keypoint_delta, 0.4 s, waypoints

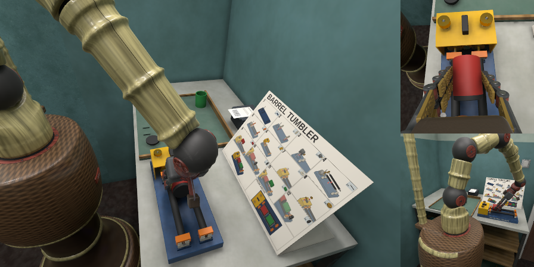R -40 506 414, -16 87 47, 95 1 30, 58. Base. Camera 604, 3 62 78, 100 -4 0

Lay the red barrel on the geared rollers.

R499503500513501503493500496
